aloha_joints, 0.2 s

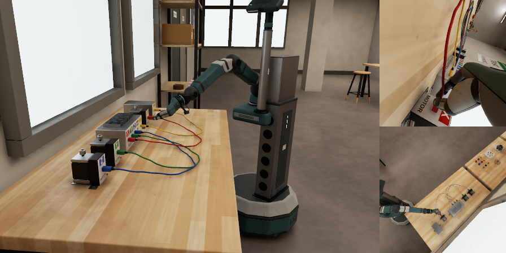R joints -83 50 70 -11 -75, 184 810 46, 66 62 -42, -69 72 -2, 0, tips 16 41 123, 17 56 125, 6 45 63. Torso joints 476. Base. Camera -909 1773 439, 64 -71 -29, -74 -67 1
[-1.452, 0.878, 1.230, -0.187, -1.311, 0.00, 0.016, 0.041, 0.123, 0.017, 0.056, 0.125, 0.006, 0.045, 0.063, 0.476, 0.000, 0.000, 0.000]

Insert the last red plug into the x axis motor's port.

[-1.435, 0.898, 1.195, -0.177, -1.312, 0.00, 0.016, 0.046, 0.122, 0.018, 0.045, 0.122, 0.006, 0.045, 0.063, 0.476, 0.000, 0.000, -0.001]
